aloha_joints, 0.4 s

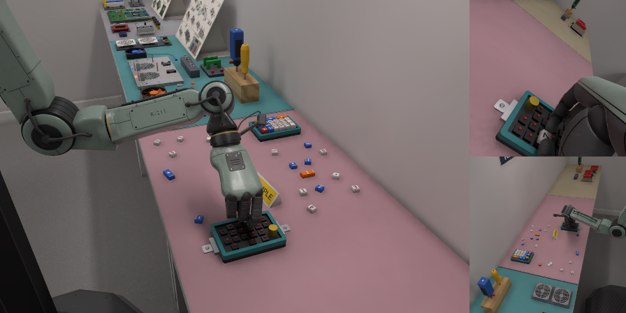R joints -16 9 93 -38 -93 75, 581 10 34, 2 -3 -100, 43 -90 4, 4, tips 22 39 129, 24 70 131, 8 55 75, -13 52 67. Torso joints 764. Base. Camera 647 -620 603, -12 83 -54, 99 14 0
[-0.273, 0.159, 1.626, -0.672, -1.629, 1.301, 0.04, 0.022, 0.039, 0.129, 0.024, 0.070, 0.131, 0.008, 0.055, 0.075, -0.013, 0.052, 0.067, 0.764, 0.000, 0.000, 0.000]

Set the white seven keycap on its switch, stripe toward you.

[-0.273, 0.156, 1.602, -0.669, -1.605, 1.314, 0.00, 0.023, 0.046, 0.126, 0.025, 0.065, 0.128, 0.008, 0.055, 0.075, -0.013, 0.052, 0.067, 0.764, 0.000, 0.000, 0.000]
